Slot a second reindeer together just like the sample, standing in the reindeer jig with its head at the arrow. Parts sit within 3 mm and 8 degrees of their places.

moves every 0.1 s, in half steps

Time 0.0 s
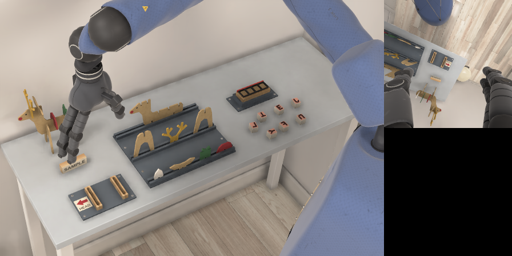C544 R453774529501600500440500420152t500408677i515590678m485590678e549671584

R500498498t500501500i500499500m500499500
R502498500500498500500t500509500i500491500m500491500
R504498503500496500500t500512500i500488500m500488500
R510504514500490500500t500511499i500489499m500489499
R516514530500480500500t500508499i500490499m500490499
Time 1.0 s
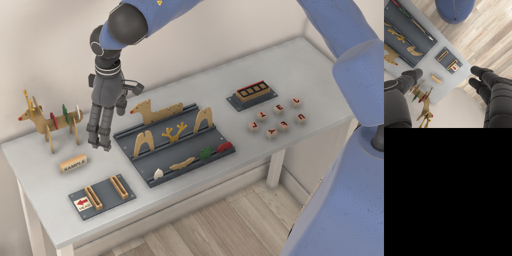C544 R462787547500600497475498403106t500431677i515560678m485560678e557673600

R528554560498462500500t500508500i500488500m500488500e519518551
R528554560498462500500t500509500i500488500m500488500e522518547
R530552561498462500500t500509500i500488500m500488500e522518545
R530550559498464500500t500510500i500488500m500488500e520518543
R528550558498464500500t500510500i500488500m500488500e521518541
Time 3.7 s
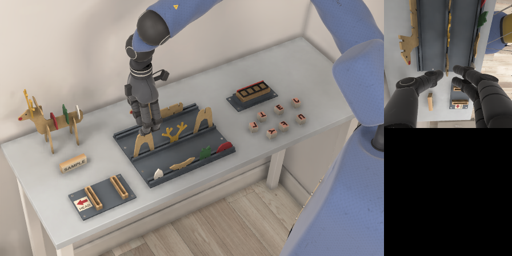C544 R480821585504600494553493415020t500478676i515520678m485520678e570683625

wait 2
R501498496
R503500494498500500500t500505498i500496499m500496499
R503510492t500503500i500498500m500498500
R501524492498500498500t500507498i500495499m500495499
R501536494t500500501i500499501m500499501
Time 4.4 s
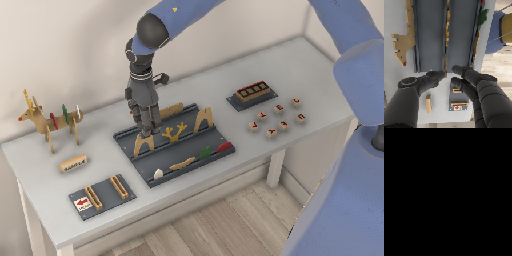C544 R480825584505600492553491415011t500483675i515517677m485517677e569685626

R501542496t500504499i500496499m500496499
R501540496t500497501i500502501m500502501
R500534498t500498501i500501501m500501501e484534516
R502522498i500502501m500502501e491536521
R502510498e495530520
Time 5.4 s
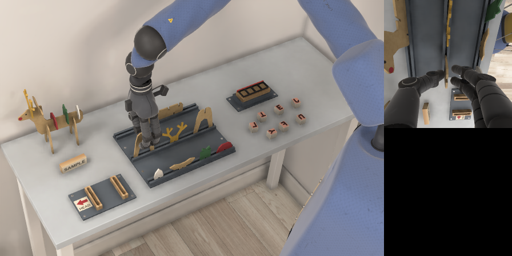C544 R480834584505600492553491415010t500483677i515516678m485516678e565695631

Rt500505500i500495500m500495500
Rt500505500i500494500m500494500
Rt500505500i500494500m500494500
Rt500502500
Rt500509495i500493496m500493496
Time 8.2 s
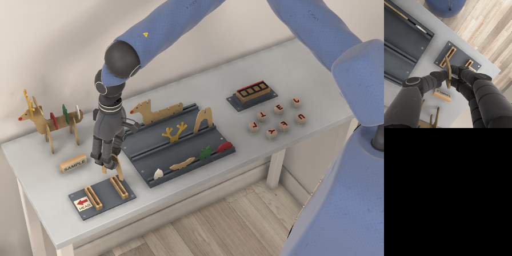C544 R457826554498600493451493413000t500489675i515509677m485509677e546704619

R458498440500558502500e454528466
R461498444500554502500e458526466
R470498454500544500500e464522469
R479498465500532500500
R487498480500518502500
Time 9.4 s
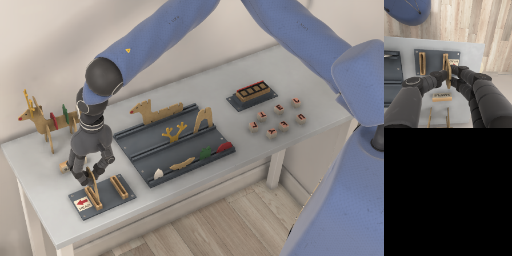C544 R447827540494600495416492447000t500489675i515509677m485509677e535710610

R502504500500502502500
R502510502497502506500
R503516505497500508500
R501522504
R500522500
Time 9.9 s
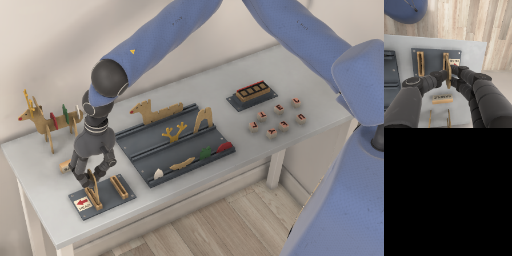C544 R447831541490599493416488448000t500489675i515509677m485509677e536713614

R501520496
R502516498
R502510498
R500504498
R500500498
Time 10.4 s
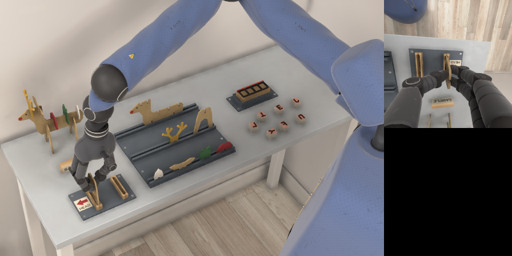C544 R447835541490599493416488448000t500489675i515509677m485509677e535716614

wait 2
Rt500518491i500485493m500485493
Rt500506498i500495498m500495498
Rt500499500i500501500m500501500
Rt500498500i500502500m500502500
Rt500497500i500503500m500503500
Rt500496500i500504500m500504500
Rt500494500i500505500m500505500
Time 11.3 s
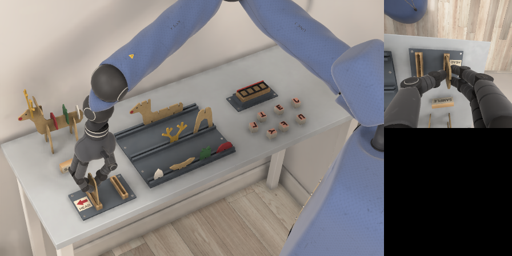C544 R447835541490599493416488448005t500485676i515513678m485513678e535716615

Rt500496500
Rt500498501i500503500
hold
Rm500501500
hold
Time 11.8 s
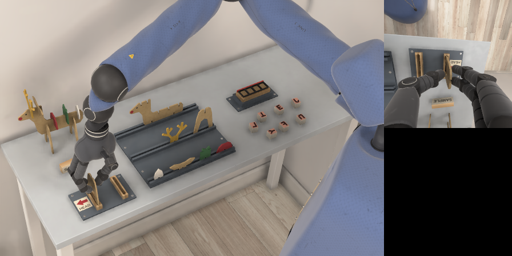C544 R447835541490599493416488448013t500481677i515517678m485517678e535716615

hold
hold
R500492498t500499500
R500484498e504490499
R500466498e508480497
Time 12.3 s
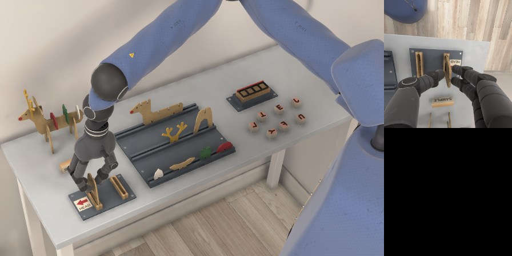C544 R447833541490599493416488448014t500481677i515517678m485517678e536714614

R503450496t500497500i500503500m500503500e510476497
R504442501500498500500e516472500
R509444507500494500500e522470505
R529458522500484500500e533474523
R549476541500472500500e545478540
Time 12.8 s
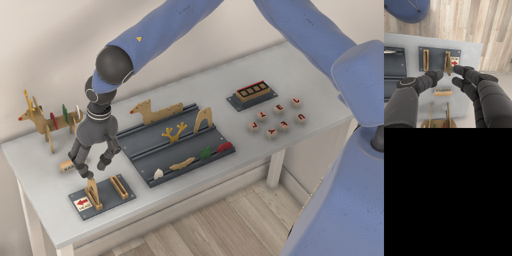C544 R450820544490599493419488443020t500478677i515520678m485520678e542706616

R566488561500460498500
R579496573502454498500
R585498576502450498500e578486563
R587498574502450498500e581482557
R587498576502448498500e583484556
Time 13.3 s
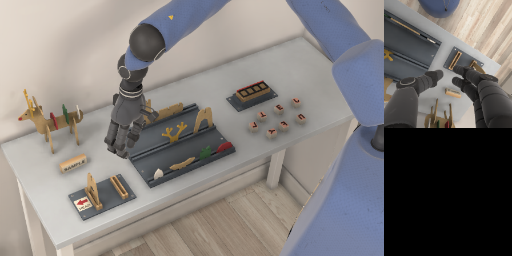C544 R471819563493599491450488414020t500478677i515520678m485520678e563701633

R586498578502450498500e582486551
R585500576501450496500e581488545
R585498576503450496500e581488541
R587498576502450498500e582488535
R587496576502450498500
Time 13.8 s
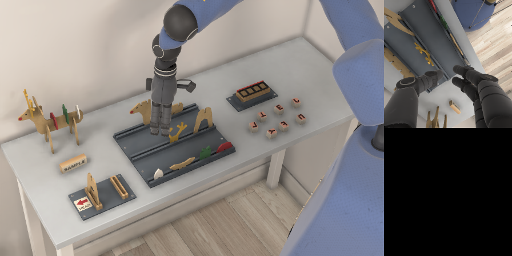C544 R495819585498599490496489401020t500478677i515520678m485520678e587696646

R585498576502450498500
R585498576502450498500e581492525
R581498574503452496500e578488519
R576500567505456497500e570494518
R561510553504464499500e552504515
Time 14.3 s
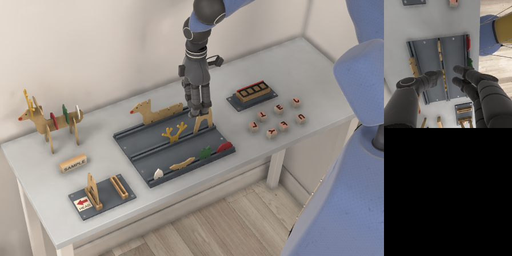C544 R518820606503600491540491409020t500478677i515520678m485520678e610694653

R543518538502474498500
R523516521502484498500
R513512510502492498500e504522515
Re500522514
hold
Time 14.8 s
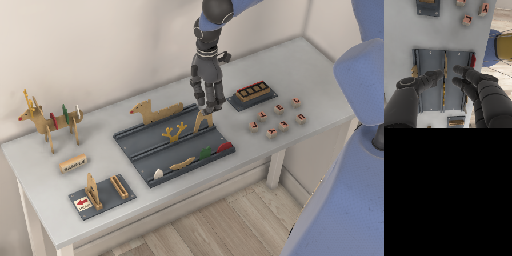C544 R525824612505600492553491416020t500478677i515520678m485520678e616698656

hold
hold
R500498498
hold
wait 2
R500500498t500502499i500499500m500499500
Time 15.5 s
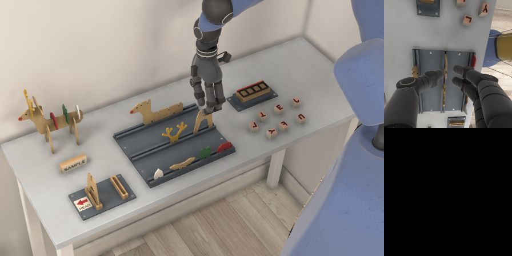C544 R525824612505600493553491415020t500478677i515520678m485520678e616698656

R500504500t500508497i500494498m500494498
R500518500t500503499i500498499m500498499
R500530498t500508497i500494498m500494498
R500536498t500498501i500501501m500501501
R500534498t500502500i500498500m500498500
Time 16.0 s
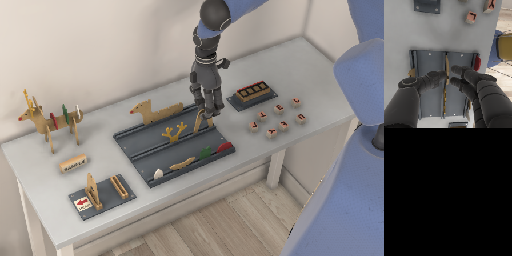C544 R525831612505600493553491415010t500484675i515516677m485516677e613702658

R500522498t500495502i500503501m500503501e494510503
R500508498t500503500i500498500m500498500e496504499
R501500496t500497501i500501501m500501501
Rt500502501i500498501m500498501
Rt500502501i500497501m500497501
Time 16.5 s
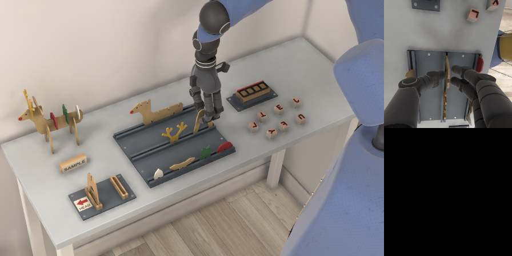C544 R524834612505600493553491415010t500483676i515516678m485516678e612703658

Ri500496500m500496500
Rt500504500i500495500m500495500
Rt500505500i500495500m500495500
Ri500495500m500495500
Rt500501500i500499500m500499500
Rt500510495i500492496m500492496
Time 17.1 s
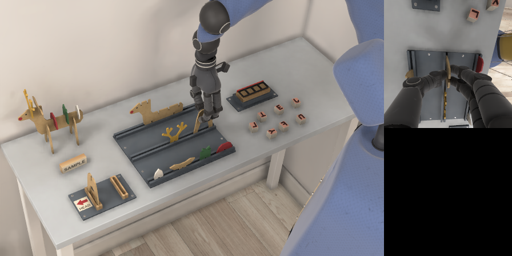C544 R524834612505600493553491415000t500488677i515511678m485511678e612703658

Rt500520489i500485492m500485492
Rt500526485i500479490m500479490
Ri500480490m500480490
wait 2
R500492498
R500484498
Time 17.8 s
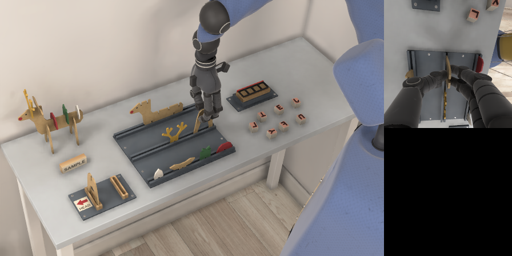C544 R524833612505600493553491415000t500490675i515510678m485510678e612703658

R501466496
R501446496
R497428494502502500500e518466486
R490422485500508500500e511462481
R472428468500522500500e489468478
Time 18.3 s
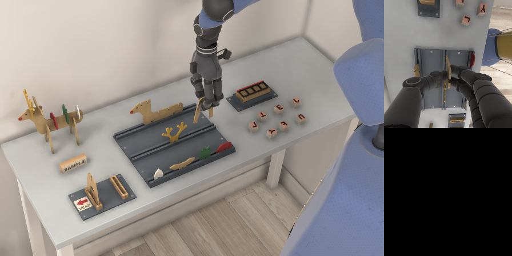C544 R524818611504600493550492414000t500490675i515510678m485510678e616695655

R452440451500536498500e465478477
R433460432500548498500e439488476
R422476419500556500500e423498475
R419490414500560502500e416506477
R417496414500562502500e412512476
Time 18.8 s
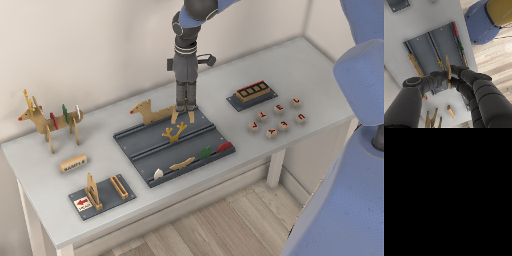C544 R505809593501600492507492401000t500490675i515510678m485510678e599691647

R419498414498562502500e413516472
R417498414498562502500e412516468
R417502412500562502500e408520463
R419510414500562502500e408524461
R419528414500562502500e403534459
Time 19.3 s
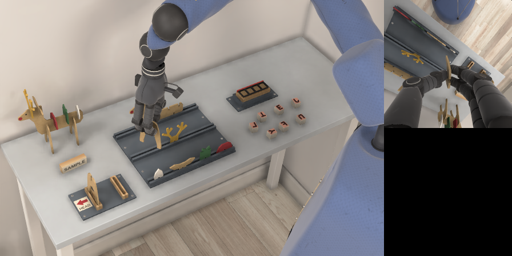C544 R483810571497600493451492413000t500490675i515510678m485510678e573694636

R420544419500560502500e403544459
R429558428499552504500e410552462
R442564438499544504500e422556467
R462556456500532502500e442548478
R477544475500520502500
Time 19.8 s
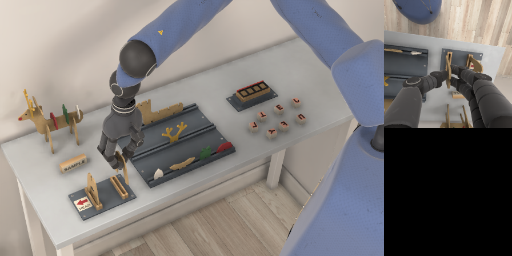C544 R465825553494600495418493444000t500490675i515510678m485510678e550706625

R489526488
R497512495500502502500
hold
R500500498
hold
hold
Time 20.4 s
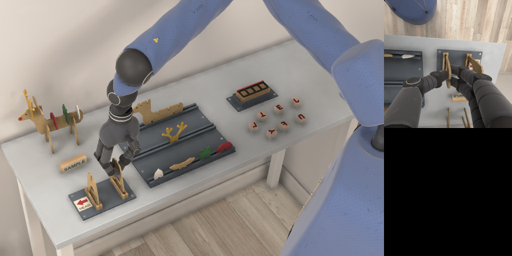C544 R463829551493600495416492447000t500490675i515510678m485510678e547709624

hold
R502500498500500502500
R504502499
R504508499498502502500
R504516499498502502500
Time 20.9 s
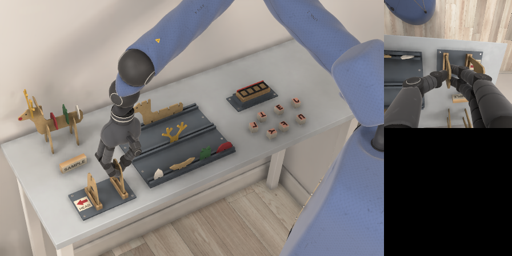C544 R464831552492599494415490448000t500490675i515510678m485510678e548710626

R502520498500500502500
R500516498
R500510498
R502504498
hold
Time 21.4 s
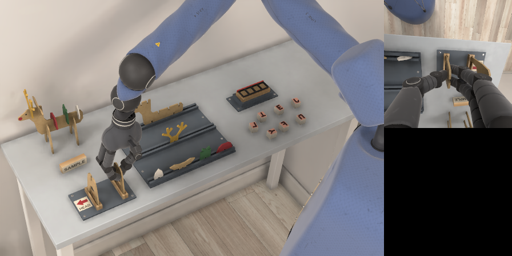C544 R464834552491599494416489448000t500490675i515510677m485510677e547713627

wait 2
Rt500512495i500489496m500489496
Rt500499500i500499500m500499500
Rt500499500i500501500m500501500
Rt500498500i500503500m500503500
Rt500498500i500504500m500504500
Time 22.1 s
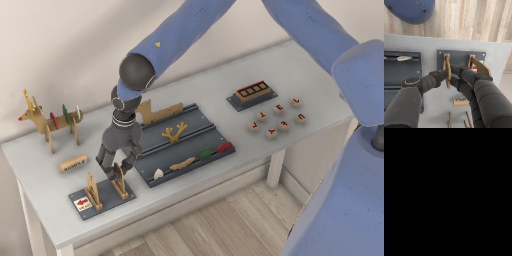C544 R464834552491599494415489448003t500487676i515512678m485512678e547713627

Rt500495500i500506500m500506500
Rt500495500
hold
hold
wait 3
R501492496
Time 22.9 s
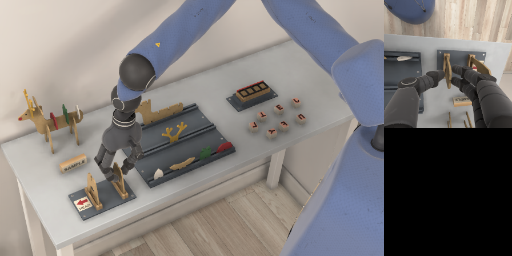C544 R464834552491599494416489448013t500482676i515517678m485517678e547713627

R501482496
R500462498e510478497
R500446500t500496500i500503500m500503500e517468496
R503438505500496500500e520468499
R508444513500488500500e525472507
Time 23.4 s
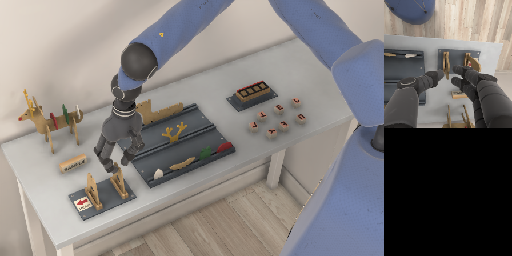C544 R465824553491599494416489447018t500479676i515519678m485519678e551707626

R515460538500474500500e537476521
R526482564500460498500e548486535
R533492583500446498500e559490542
R539496596502438498500e565490545
R541498600502436500500e565488541
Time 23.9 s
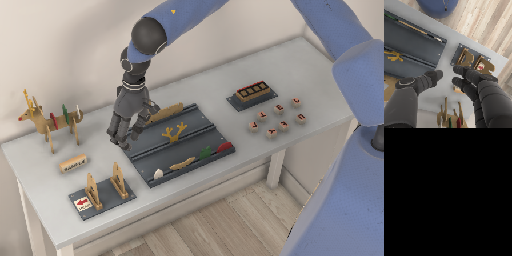C544 R472819571494599491444490418020t500478676i515520678m485520678e566701636

R539498600502436500500e560486532
R539498598502436498500e555486526
R539496600502436498500e552484521
R539496600502434498500e546482516
R539498598502436498500e541482512
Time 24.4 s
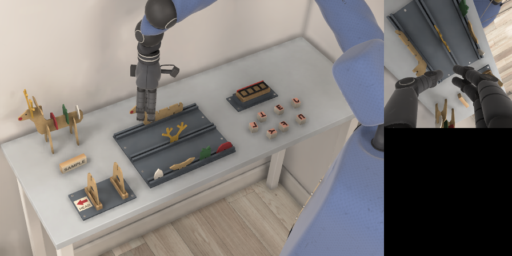C544 R483819599500599490502490401020t500478676i515520678m485520678e582696643

R540506594504438499500e533486509
R536514590504442501500e528506518
R528534573502452500500e516536530
R523550556502464498500e505556537
R514552530502478498500e495562534
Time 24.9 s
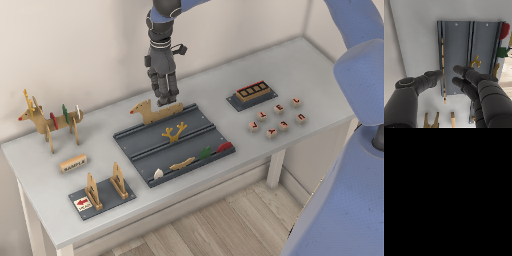C544 R492826621504600491548490413020t500478676i515520678m485520678e590701649

R506546513502488500500e493550523
R502530500502496500500
R502512498
R501502496
hold
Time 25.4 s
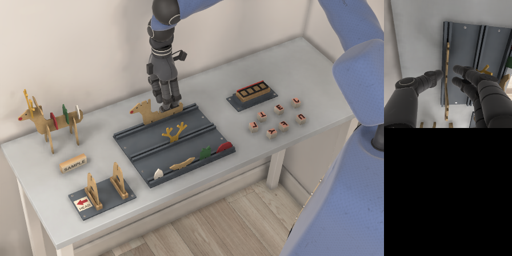C544 R493834624505600492553491415020t500478676i515520678m485520678e589707653

hold
hold
hold
R501500496502500500500m500499500
R501506496t500506498i500495498m500495498
R501520496t500502500i500497500m500497500
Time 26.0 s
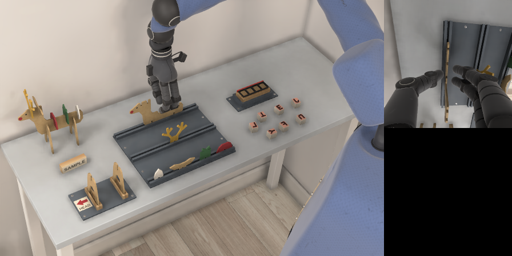C544 R493835623505600493553491415016t500480675i515518677m485518677e588708653

R501534496t500504499i500496499m500496499
R500540498t500511496i500491497m500490497
R500536498t500501500i500499500m500499500
R501524496t500506499i500495499m500495499
R501510496t500494503i500505502m500506502
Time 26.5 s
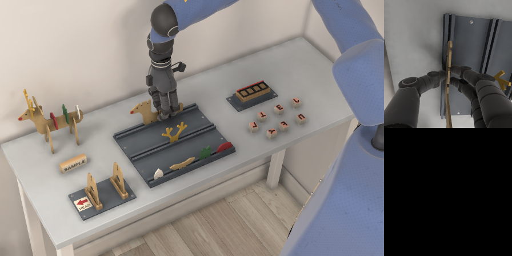C544 R493844623505600493553491415004t500486674i515513676m485512676e586713654

hold
Ri500505502
R500498498t500502501i500498501m500497501
Rm500496501
Rt500504500i500495500
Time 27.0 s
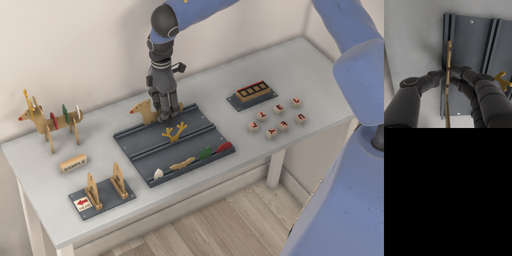C544 R492845623505600493553491415007t500484677i515514678m485514678e586714654

Rt500505500i500495500m500494500
Rt500505500i500495500m500494500
Ri500495500m500494499
Rt500504498i500496498m500496498
Rt500514492i500489494m500489494
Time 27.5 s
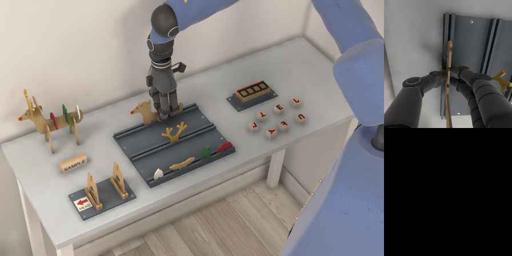C544 R493845623505600493553491415000t500487677i515510678m485510678e586714654

Rt500524487i500482491m500482491
Rt500526486i500481491m500480490
Ri500481491m500480490
hold
hold
R500492498
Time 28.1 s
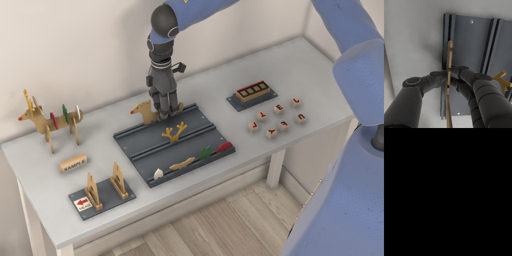C544 R493845623505600493553491415000t500489676i515509677m485509678e586714654

R500484498
R501466496
R499446492e508468489
R493428481
R485420464
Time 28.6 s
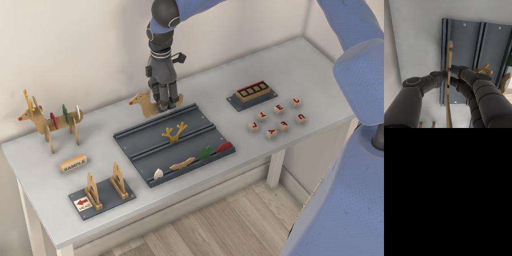C544 R491832621504600493553492415000t500489676i515509677m485509678e588707652

R470418435
R459424414
R451438399e444466450
R452458393500500500500e438476449
R450474390e432490450
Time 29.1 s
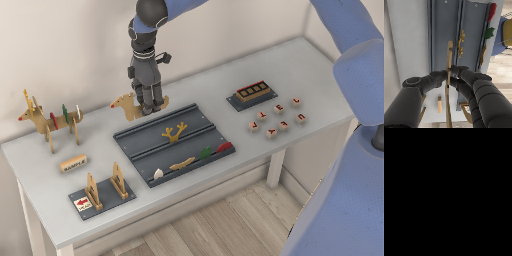C544 R480816596505600494553492415000t500489676i515509677m485509678e576697640

R450488392e430500452
R450496392
R450498392
R450500392
R452498393500498502500e431506440
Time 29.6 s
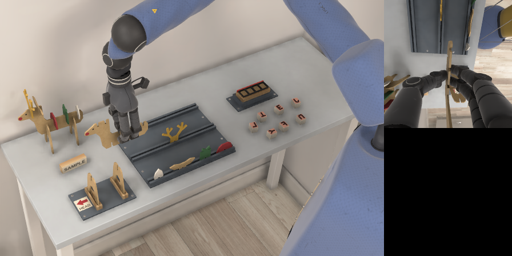C544 R466816567505600494553492415000t500489676i515509677m485509678e557698626

R453498397e438504439
R456498405e443510444
R466506425e452516455
R475510444
R484512466
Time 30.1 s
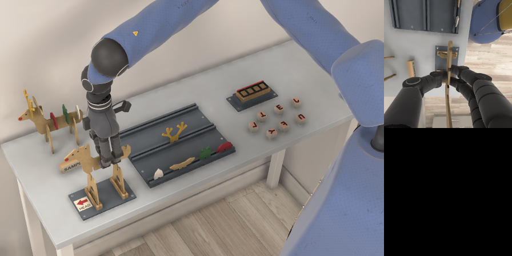C544 R456817547505600494553492416000t500489676i515509677m485509678e542699611

R494510481
R499506492
hold
hold
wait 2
R500498498498500500500
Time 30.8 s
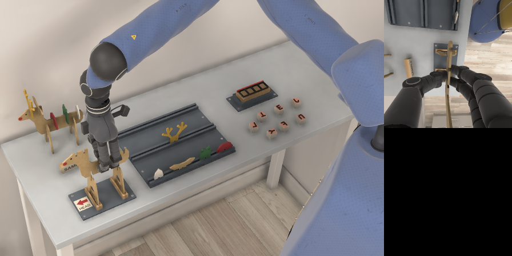C544 R455819546504600493553492416000t500489676i515509677m485509678e541701610

R500500500
R500506502496500499500
R500512500
R500520498
R501524496
